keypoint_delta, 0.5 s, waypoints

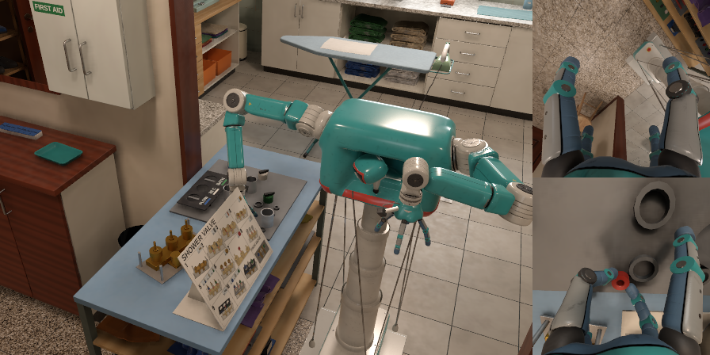R -89 1320 1669, -1 100 0, 41 0 -91, 19, tips 0 -15 123, 84 0 118, 0 17 123, -84 0 118. L 415 958 1156, 0 100 0, -91 0 41, 126, tips 0 73 123, 73 0 123, 0 -73 123, -73 0 123. Base. Camera 1348, 1 55 83, 100 -2 0

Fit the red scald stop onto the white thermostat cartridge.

R475425489505500486493500514t500506498i497500501m500492497r502500500 L500500500r500500500 B500500500
